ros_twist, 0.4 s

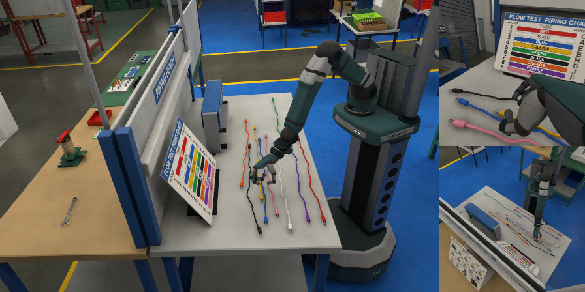R 649 145 62, 24 50 -83, 90 -44 0, 16, tips 17 25 106, 17 69 108, 7 44 74. Base. Camera 1118 1064 964, -25 -79 -55, -93 36 -9

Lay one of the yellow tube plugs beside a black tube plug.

twist: {linear: {x: 0.000, y: -0.010, z: -0.065}, angular: {x: 0.01, y: 0.00, z: -0.01}}
gripper: {position: 0.017}
thumb: {thumb_x: 0.000, thumb_y: 0.000, thumb_z: 0.000}
index: {index_x: 0.000, index_y: 0.000, index_z: 0.000}
middle: {middle_x: 0.000, middle_y: 0.000, middle_z: 0.000}
cmd_vel: {linear: {x: 0.000, y: 0.000}, angular: {z: 0.000}}
